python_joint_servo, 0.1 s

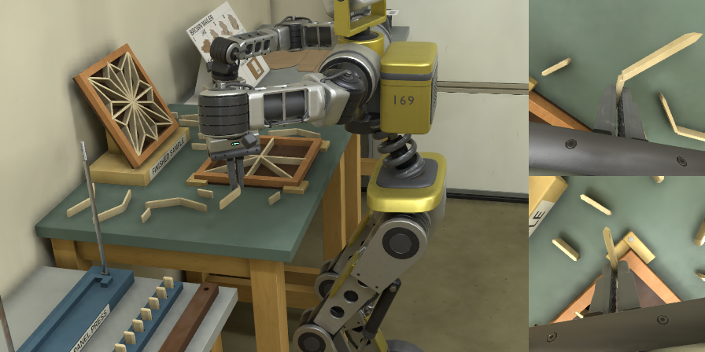R joints 78 37 -79 109 -106 98 101, 435 -139 63, 12 -7 -99, -53 -85 0, 5. L joints 113 61 -119 140 -89 76 18, 287 206 64, 0 0 -100, 85 52 0, 5. Torso joints 372. Base. Camera -248 1648 815, 28 -86 -43, -96 -28 -6
right.servo_j([1.364, 0.649, -1.375, 1.898, -1.842, 1.714, 1.764])
right.gripper.move(0.005)
left.servo_j([1.976, 1.058, -2.069, 2.442, -1.549, 1.335, 0.312])
left.gripper.move(0.005)
torso.move(0.372)
base.move(0.000, 0.000, 0.000)

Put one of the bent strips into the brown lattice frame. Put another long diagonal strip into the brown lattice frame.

right.servo_j([1.333, 0.602, -1.383, 2.010, -1.850, 1.776, 2.102])
right.gripper.move(0.000)
left.servo_j([1.976, 1.057, -2.068, 2.442, -1.549, 1.335, 0.313])
left.gripper.move(0.000)
